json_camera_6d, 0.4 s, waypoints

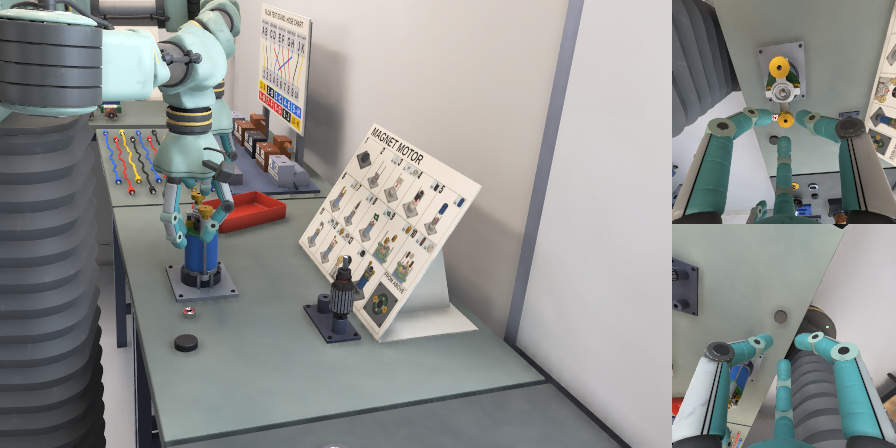R -208 12 981, -8 93 36, -98 0 -21, 30, tips 0 -23 147, 20 11 147, -19 11 146. L -227 -71 1190, -9 93 35, 73 -18 66, 32, tips 0 24 146, 21 -12 147, -21 -12 147. Base. Camera 1378, 8 -93 -36
{"right": {"position": [-0.208, 0.012, 0.981], "rotation": [0.196, 0.368, -0.909, -0.977, -0.003, -0.212], "gripper": 0.030, "thumb": [0.000, -0.023, 0.147], "index": [0.020, 0.011, 0.147], "middle": [-0.019, 0.011, 0.146]}, "left": {"position": [-0.227, -0.071, 1.190], "rotation": [-0.683, -0.310, 0.661, 0.725, -0.182, 0.664], "gripper": 0.032, "thumb": [0.000, 0.024, 0.146], "index": [0.021, -0.012, 0.147], "middle": [-0.021, -0.012, 0.147]}, "base": [0.000, 0.000, 0.000]}

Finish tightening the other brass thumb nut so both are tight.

{"right": {"position": [-0.208, 0.012, 0.982], "rotation": [0.196, 0.368, -0.909, -0.977, -0.003, -0.212], "gripper": 0.030, "thumb": [0.000, -0.022, 0.146], "index": [0.020, 0.011, 0.147], "middle": [-0.019, 0.011, 0.146]}, "left": {"position": [-0.221, -0.060, 1.179], "rotation": [-0.991, -0.115, 0.073, 0.108, -0.341, 0.934], "gripper": 0.033, "thumb": [0.000, 0.024, 0.146], "index": [0.021, -0.012, 0.147], "middle": [-0.021, -0.012, 0.147]}, "base": [0.000, 0.000, 0.000]}
